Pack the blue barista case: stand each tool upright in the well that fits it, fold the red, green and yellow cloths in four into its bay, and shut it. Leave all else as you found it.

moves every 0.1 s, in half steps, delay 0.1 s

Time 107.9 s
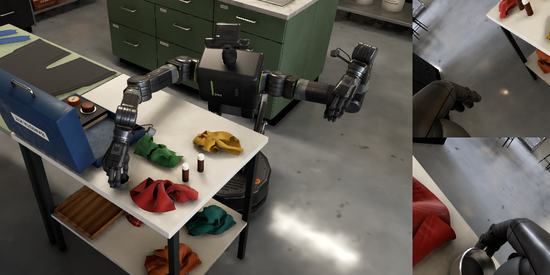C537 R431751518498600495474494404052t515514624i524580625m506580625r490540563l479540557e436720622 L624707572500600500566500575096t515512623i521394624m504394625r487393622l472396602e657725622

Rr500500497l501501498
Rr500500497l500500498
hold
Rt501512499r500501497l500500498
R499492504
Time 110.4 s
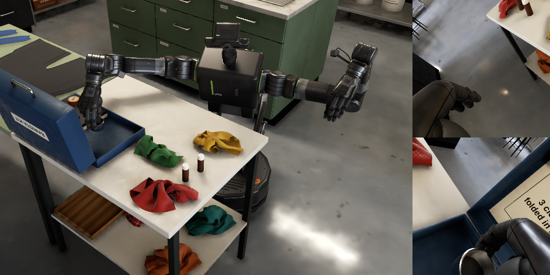C537 R397731578499600494487494401051t515513625i524580626m506580625r490542556l478542551e399720672 L623707572500600500566500575096t515512623i521394624m504394625r487393622l472396602e657725623

R419498577500492500500e490510557
R419498577500494500500e492506548
R420500575500494500500e494506542
R428508562e497508532
R439520547e499510527
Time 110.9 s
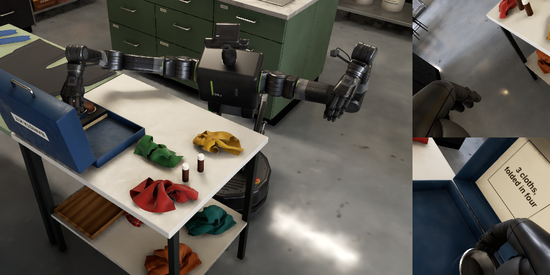C537 R376732596499600494493494400051t515513625i524580626m506580625r490542556l478542551e396723686 L623707572500600500566500575096t515512623i521394624m504394625r487393622l472396602e657725622

R453528532
R464532525502500501500
R476528518
R488522511t502512498r500501500
R496512505
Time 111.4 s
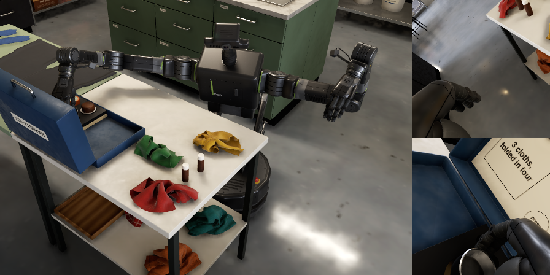C537 R366739603499600495494495400051t515513625i524580626m506580625r490542556l478542551e396726692 L623707572501600500566500575096t515512623i521394624m504394625r487393622l472396602e657725622

hold
hold
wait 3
R502496499
hold
hold
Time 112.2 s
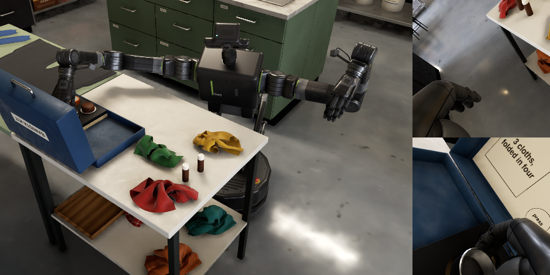C537 R366740603499600495494495400051t516513624i524580626m506579625r490543556l478542551e396727693 L623707572501600500566500575096t515512623i521394624m504394625r487393622l472396602e657725622

R501498502
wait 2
R501500502
R501504502t500512499
R501506502
R502508501
R502510501
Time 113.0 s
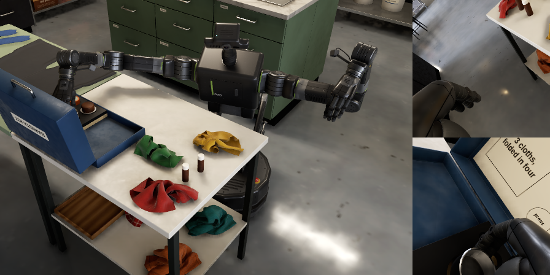C537 R366741603499600495494495400051t516513624i524580626m506579625r490543556l478542551e396727693 L623707572501600500566500575096t515512623i521394624m504394625r487393622l472396602e657725622

R502510501
R499508502498500499500
R501508502
hold
hold
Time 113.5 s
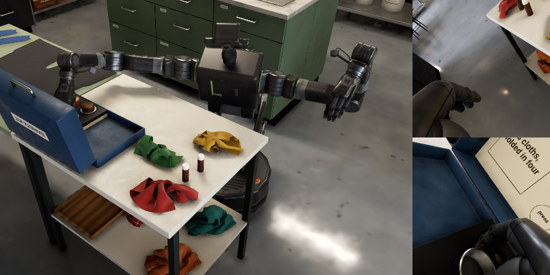C537 R366744603500600494494494400051t515513624i524580626m506579625r490543556l478542551e396728695 L623707572501600500566500575096t515512623i521394624m504394625r487393622l472396602e657725622

hold
hold
Rt501509499i500495499m500496499
R499502502t500503500i500498500m500499500
Rt500499500i500501500m500501500
Rt500498500i500501500m500501500
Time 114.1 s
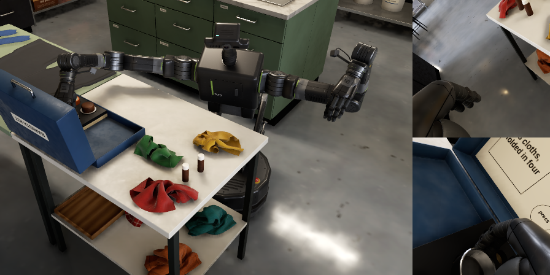C537 R366744603500600494494494400052t515513624i524581626m506581625r490543556l478542551e396728695 L623707572501600500566500575096t515512623i521394624m504394625r487393622l472396602e657725622

Rt500497500i500502500m500501500
Rt500497500i500502500m500502500
Rt500493500i499505500m500505500r500499501l500499501
Rt500492500i499504500r500499502
Rt500492500i500502500r500498506l501498505
